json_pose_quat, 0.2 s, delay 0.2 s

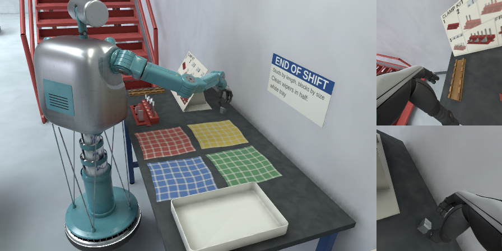R 585 -549 72, 0 0 -100, 95 -32 0, 48, tips 15 15 124, 21 78 125, 4 78 125. L 473 98 189, 0 0 -100, -100 0 0, 96, tips 15 12 123, 21 -106 124, 4 -106 125. Base. Camera -1008 -1069 834, 79 38 -49, 44 -90 2
{"right": {"position": [0.585, -0.549, 0.072], "rotation": [0.001, -0.811, -0.585, 0.000], "gripper": 0.048, "thumb": [0.015, 0.015, 0.124], "index": [0.021, 0.078, 0.125], "middle": [0.004, 0.078, 0.125]}, "left": {"position": [0.473, 0.098, 0.189], "rotation": [0.000, 0.707, -0.707, 0.000], "gripper": 0.096, "thumb": [0.015, 0.012, 0.123], "index": [0.021, -0.106, 0.124], "middle": [0.004, -0.106, 0.125]}, "base": [0.000, 0.000, 0.000]}

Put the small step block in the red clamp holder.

{"right": {"position": [0.586, -0.546, 0.060], "middle": [0.004, 0.079, 0.125]}}
